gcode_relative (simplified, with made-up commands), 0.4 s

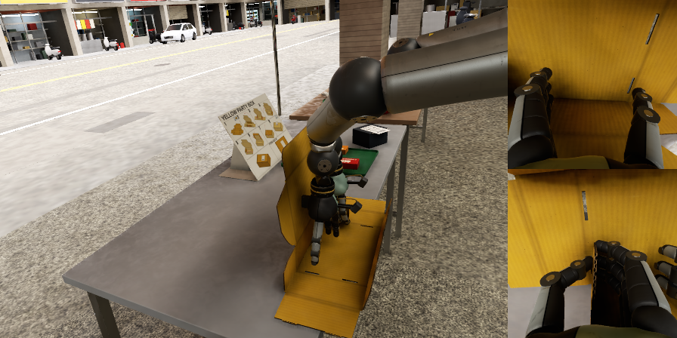R 544 -117 26, -15 0 -99, -2 100 1, 0, tips 0 -5 139, 23 12 147, 0 9 145, -23 6 143. L 549 54 43, 2 3 -100, -5 100 3, 126, tips 0 74 146, 23 -68 149, 0 -72 148, -23 -72 148. Base. Camera 297 831 614, 45 -80 -39, -89 -45 -9

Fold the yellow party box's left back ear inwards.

T1 G91 G1 X-0.2 Y0.0 Z0.6 A-0.2 B0.1 C-0.2 S0.0
T2 G91 G1 X-17.1 Y53.5 Z54.9
T2 M100 (thumb) 0.0 2.0 -1.4
T2 M100 (index) 0.0 -6.7 -1.5
T2 M100 (middle) 0.0 -1.3 -0.9
T2 M100 (ring) 0.0 -1.9 -1.4
